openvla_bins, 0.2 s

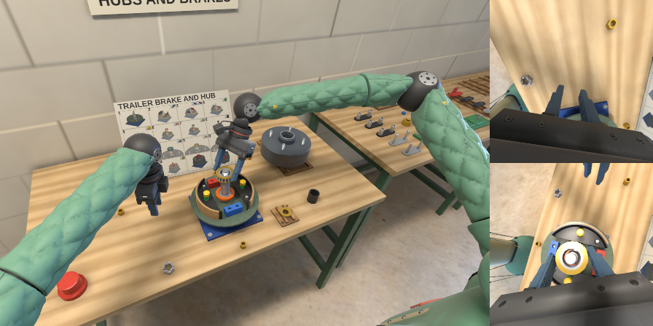R -61 28 844, -34 90 28, -79 -43 43, 60. L -260 128 799, -6 75 66, -1 -66 75, 30. Base. Camera 757, 6 -75 -66

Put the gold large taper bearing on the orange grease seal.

127 131 131 128 128 128 116 128 128 128 128 128 128 69 128 128 128
